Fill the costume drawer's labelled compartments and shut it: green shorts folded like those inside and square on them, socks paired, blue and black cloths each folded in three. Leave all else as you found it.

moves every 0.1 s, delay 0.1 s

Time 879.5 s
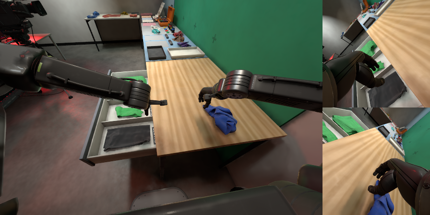C548 R550593341500600500485500599030t513518604i518560606m503560605r490561602l477562592e616542279 L483595332500600500515500401030t513482604i517439605m503439605r490439602l477437591e416521290 E492548

B503439503
B503442502
B503447502
B502453502
B502460502
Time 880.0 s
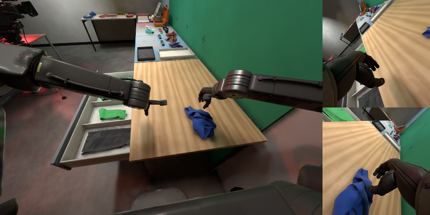C548 R550593341500600500485500599030t513518604i518560606m503560605r490561602l477562592e616542279 L483595332500600500515500401030t513482604i517439605m503439605r490439602l477437591e415521290 E492548

B501468502
B501477501
B501487501
hold
hold
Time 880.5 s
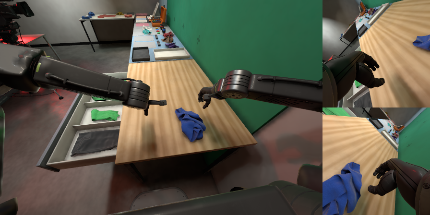C548 R549593341500600500485500599030t513518604i518560606m503560605r490561602l477562592e618542280 L482595331500600500515500401030t513482604i517439605m503439605r490439602l477437591e417521290 E492548

hold
hold
hold
hold
hold
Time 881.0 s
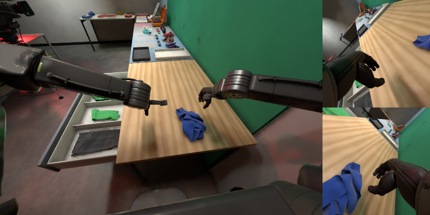C548 R550593341500600500485500599030t513518604i518560606m503560605r490561602l477562592e619542279 L483595332500600500515500401030t513482604i517439605m503439605r490439602l477437591e419521291 E492548

hold
R490507509500503500500t500501500i500498499r500498500l500498500
R482515520500507500500t500506499i500495499m500499500
R476521528499510500500t500502500i500499500m500498500
R474522529499510500500t500505499i500497500
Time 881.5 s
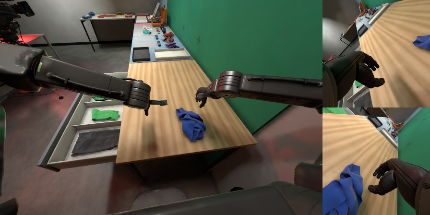C548 R546597346500600499490501599025t513521604i518557605m503560605r490560602l477561592e616541285 L483595332500600500515500401030t513482604i517439605m503439605r490439602l477437591e419521291 E492548

R474521529500510500500t500499500i500501500
R476522527500510500500i500501500
R479527521500510500500e467503531
R483533515499511500500
R486537511498511500500
